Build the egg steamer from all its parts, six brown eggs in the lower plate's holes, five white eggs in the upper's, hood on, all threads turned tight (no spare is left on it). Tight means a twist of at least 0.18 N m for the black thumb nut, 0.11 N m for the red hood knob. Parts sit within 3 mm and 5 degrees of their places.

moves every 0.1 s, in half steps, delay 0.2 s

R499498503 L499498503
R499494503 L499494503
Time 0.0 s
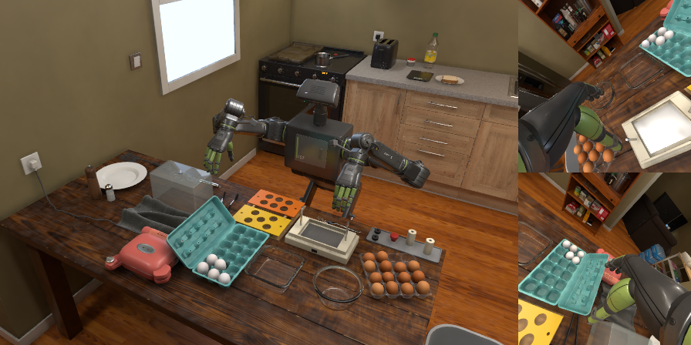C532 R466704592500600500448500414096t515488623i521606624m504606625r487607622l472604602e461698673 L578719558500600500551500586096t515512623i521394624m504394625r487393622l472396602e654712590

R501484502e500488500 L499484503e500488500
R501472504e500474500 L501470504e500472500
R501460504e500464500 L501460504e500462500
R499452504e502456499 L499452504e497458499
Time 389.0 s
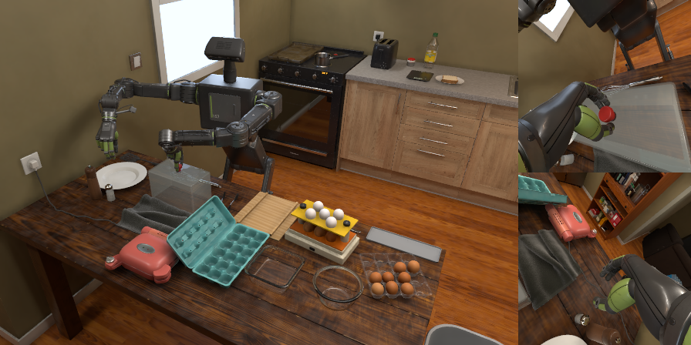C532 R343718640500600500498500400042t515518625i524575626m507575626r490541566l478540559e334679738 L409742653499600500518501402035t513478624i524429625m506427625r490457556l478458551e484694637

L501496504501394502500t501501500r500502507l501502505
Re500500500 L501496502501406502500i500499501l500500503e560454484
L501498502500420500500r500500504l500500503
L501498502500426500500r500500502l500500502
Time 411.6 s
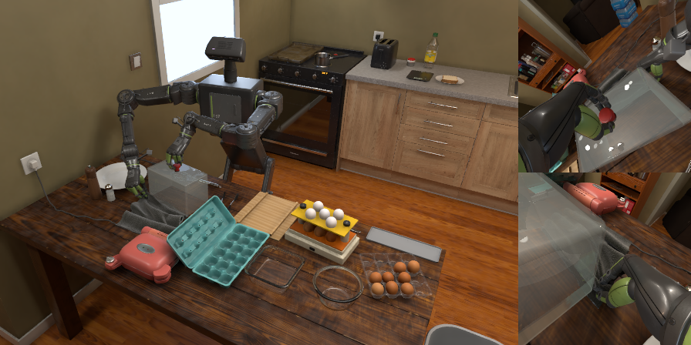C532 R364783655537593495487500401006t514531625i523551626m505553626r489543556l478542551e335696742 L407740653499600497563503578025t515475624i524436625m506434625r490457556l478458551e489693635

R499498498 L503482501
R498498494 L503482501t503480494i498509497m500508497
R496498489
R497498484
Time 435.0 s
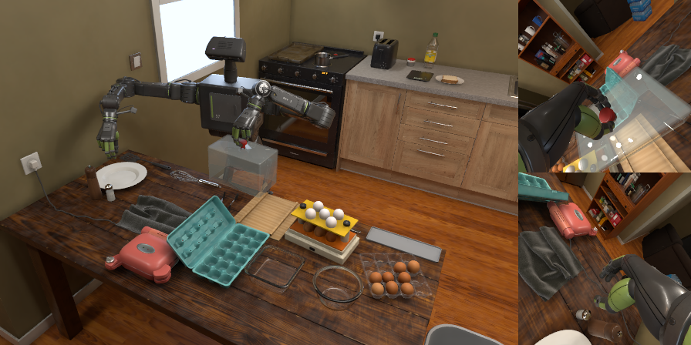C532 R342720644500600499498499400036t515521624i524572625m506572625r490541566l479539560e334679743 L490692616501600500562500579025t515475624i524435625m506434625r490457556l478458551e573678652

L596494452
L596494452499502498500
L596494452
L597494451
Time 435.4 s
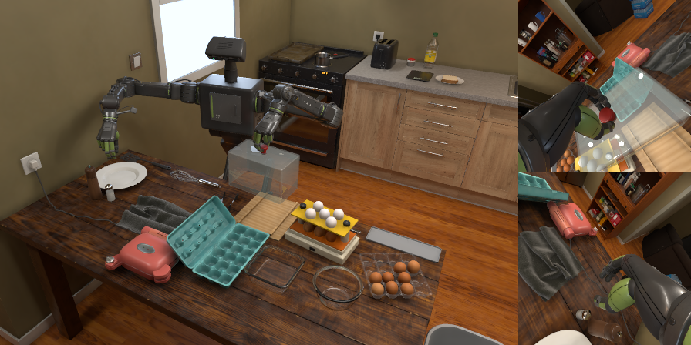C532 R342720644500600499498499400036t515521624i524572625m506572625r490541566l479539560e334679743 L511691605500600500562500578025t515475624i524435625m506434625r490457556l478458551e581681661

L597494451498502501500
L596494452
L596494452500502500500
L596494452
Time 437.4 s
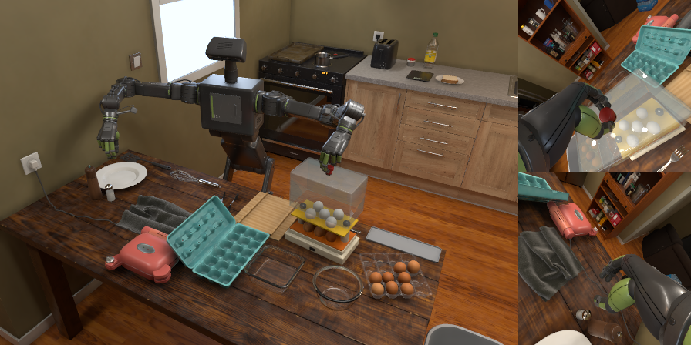C532 R343720644500600499498499400036t515521624i524572625m506572625r490541566l479539560e334680743 L567696577501600500565500576025t514474624i524435626m506433626r490457556l478458551e579681659

hold
hold
hold
L501506510501498502500
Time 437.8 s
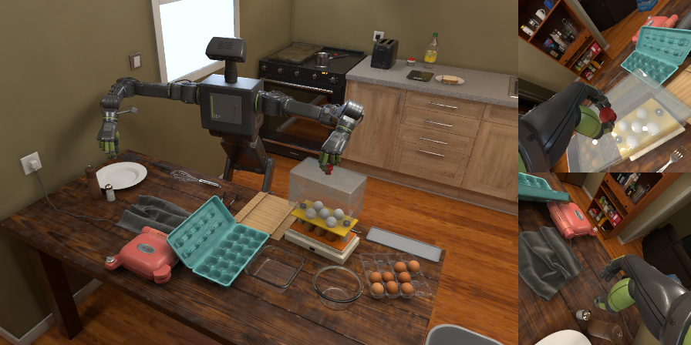C532 R343720644500600499498499400036t515521624i524572625m506572625r490541566l479539560e334680743 L567696577501600500565500576025t514474624i524435626m506433626r490457556l478458551e579681659

L505522513499498503500
L505540513
L501554508
L499562504
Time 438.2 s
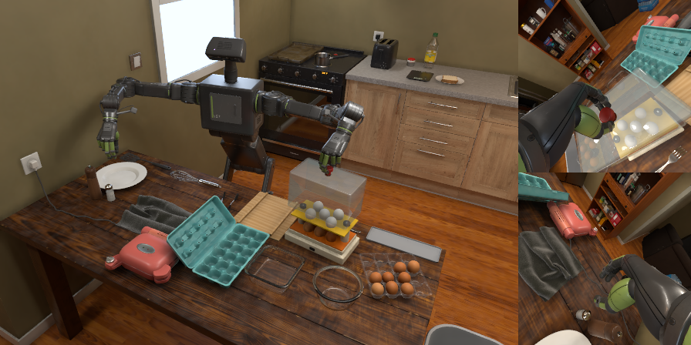C532 R342720644500600499498499400036t515521624i524572625m506572625r490541566l479539560e334680743 L567699578500600499564501576025t514474624i524435626m506433626r490457556l478458551e582683663

L499564503
L499564503
L497562503
L499546504
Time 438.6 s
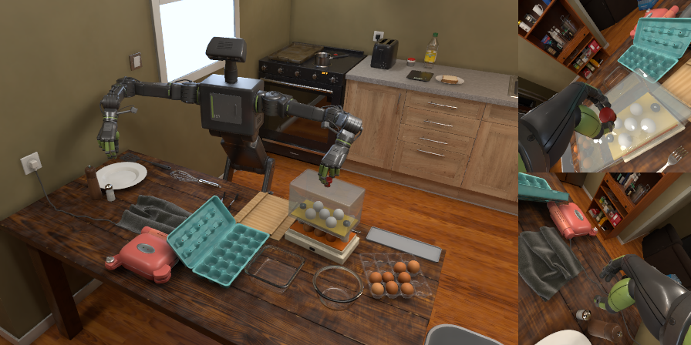C532 R343720644500600499498499400036t515521624i524572625m506572625r490541566l479539560e334680743 L568714578500600499565501576025t514474624i524435626m506433626r490457556l478458551e585687667

L499528504
L499512503500498500500
hold
hold
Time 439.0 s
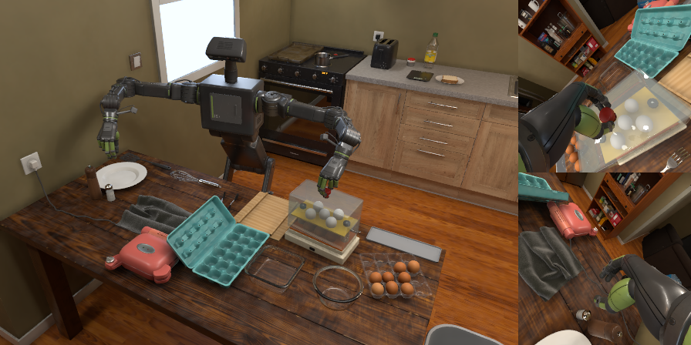C532 R343720644500600499498499400036t515521624i524572625m506572625r490541566l479539560e334680743 L568724578500600499565501576025t514474624i524435626m506433626r490457556l478458551e586688669

hold
hold
L499502503498500501500
L499510503496500499500
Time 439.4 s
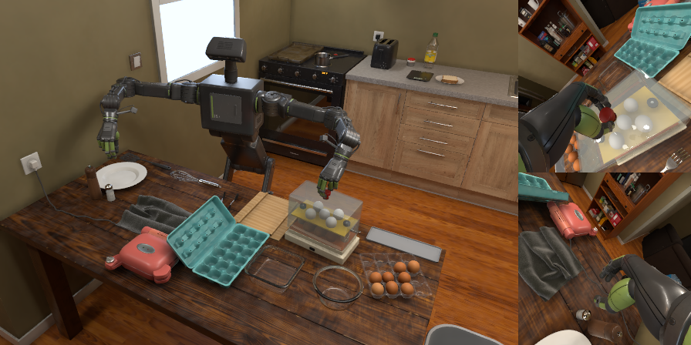C532 R342720644500600499498499400036t515521624i524572625m506572625r490541566l479539560e334680743 L568724578500600500564501577025t514474624i524435626m506433626r490457556l478458551e586688669

L499518504
L499522503
L499518503t502481495i498510497
L499510503
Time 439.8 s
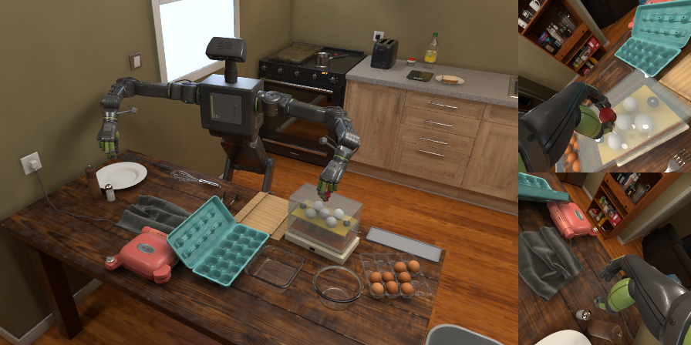C532 R343720644500600499498499400036t515521624i524572625m506572625r490541566l479539560e334680743 L568728578500600498564502577025t514474624i524435626m506433626r490457556l478458551e587688670

L499502503
hold
hold
L499500503t501490498i499505499m500506498
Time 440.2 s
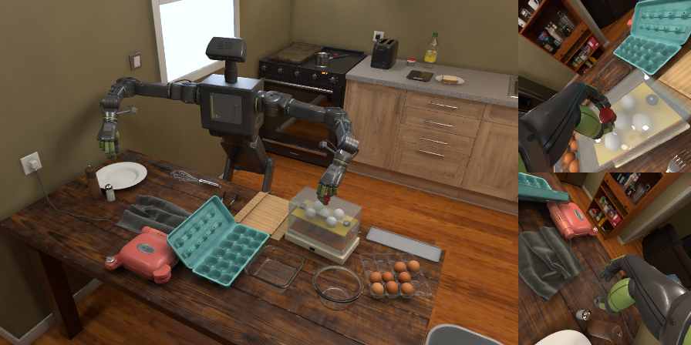C532 R342720644500600499498499400036t515521624i524572625m506572625r490541566l479539560e334680743 L568731578500600498564502577025t514475625i524435626m506433626r490457556l478458551e587689670

Lt501500500i500501500m500501500
Lt500502500i500498500m500498500
Lt500504500i500496500m500496500
Lt500508499i500490499m500491499r500501502l500501501
Li500490499r500503503l501502505
Lt501503500i500494500m500495500r500501505l500501503
Lt501499500m500499500r500501503l501501506
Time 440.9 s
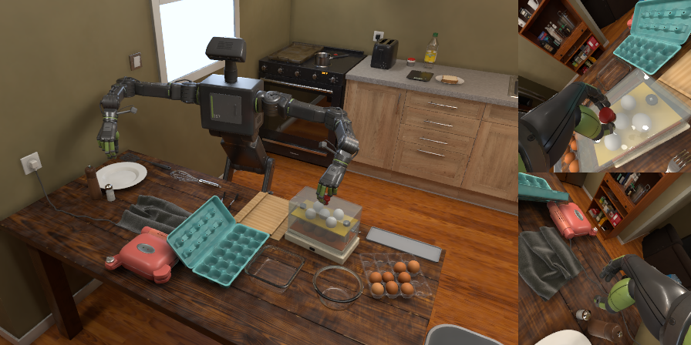C532 R342720644500600499498499400036t515521624i524572625m506572625r490541566l479539560e334680743 L568731578500600498564502577038t514481624i524428625m506427626r490458557l478459552e587689670

L499496503r500500502l500501504
Li500501500m500501500r500499504
L499494503r500500504l500501502
hold
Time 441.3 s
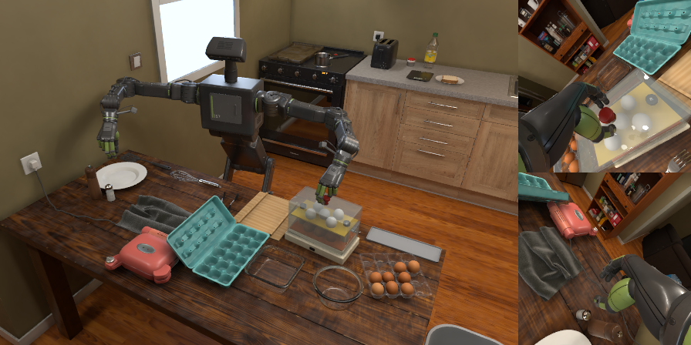C532 R342720644500600499498499400036t515521624i524572625m506572625r490541566l479539560e334680743 L568731578500600498564502577042t515482624i524424626m506424626r490459561l478460558e587689670

L501488502l501500501
L501478502r500501501
L491466503r500501501
L472452505
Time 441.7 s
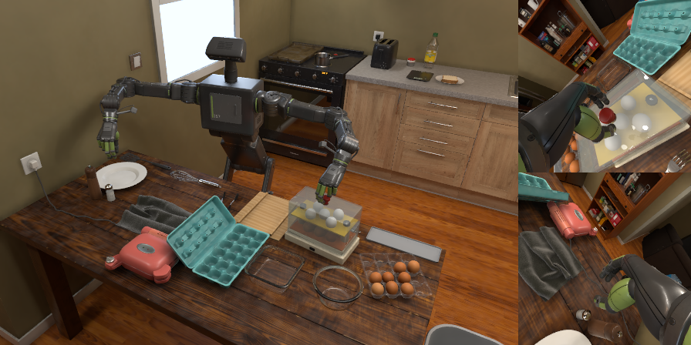C532 R342720644500600499498499400036t515521624i524572625m506572625r490541566l479539560e334680743 L568730578500600498564502577041t515481624i524425625m506425626r490459565l479461559e587688670

L448448509r500500501
L424452512e498490494
L415460512e497492491
L422466512e493496486
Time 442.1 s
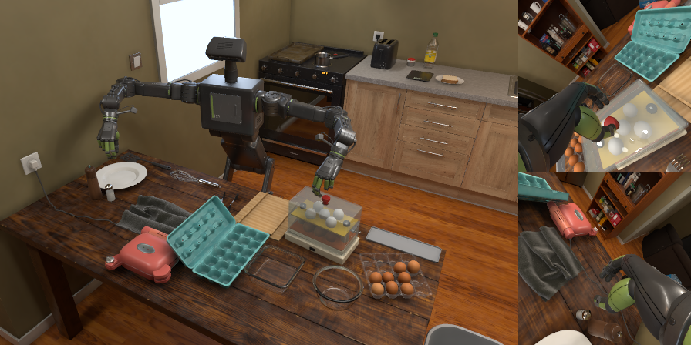C532 R342720644500600499498499400036t515521624i524572625m506572625r490541566l479539560e334679743 L560721579500600498564502577041t515481624i524425625m506425626r490460566l479461559e586687669

L436474511e493500486
L458480508e494498489
L479488505
L492494503
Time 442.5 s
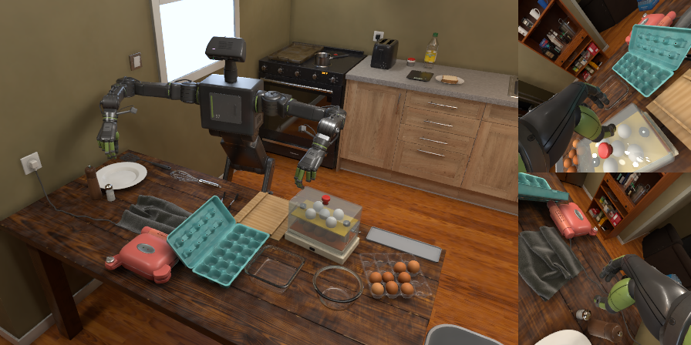C532 R342720644500600499498499400036t515521624i524572625m506572625r490541566l479539560e334679743 L544714581500600498564502577041t515481624i524425625m506425626r490460566l479461559e585686667

hold
L501498502
hold
hold
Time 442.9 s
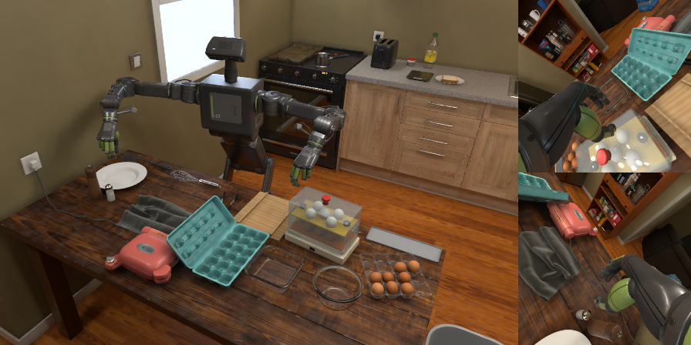C532 R342720644500600499498499400036t515521624i524572625m506572625r490541566l479539560e334679743 L542713581500600498564502577041t515481624i524425625m506425626r490460566l479461559e585686666

hold
hold
hold
L501498502
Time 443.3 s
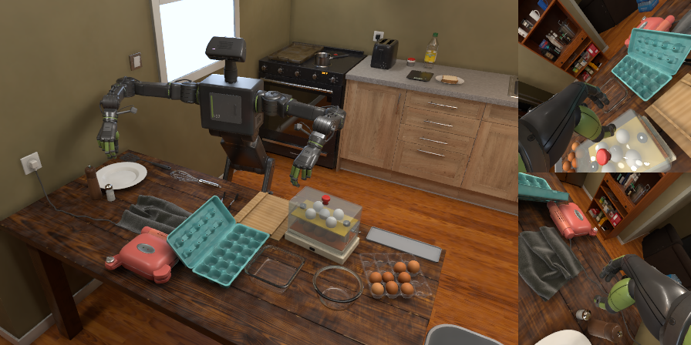C532 R342720644500600499498499400036t515521624i524572625m506572625r490541566l479539560e334679743 L542714581500600498564502577041t515481624i524425625m506425626r490460566l479461559e585686666

hold
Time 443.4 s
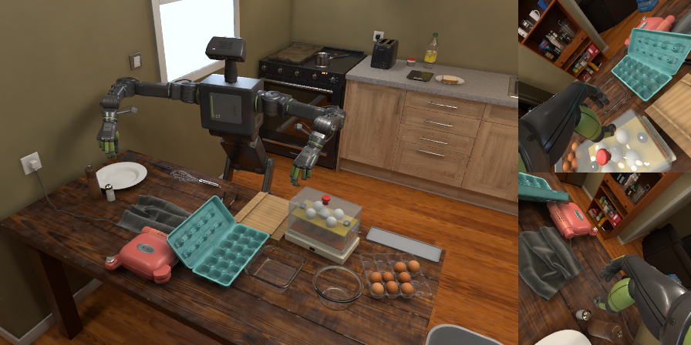C532 R342720644500600499498499400036t515521624i524572625m506572625r490541566l479539560e334679743 L542714581500600498564502577041t515481624i524425625m506425626r490460566l479461559e585686666

L501498502
done
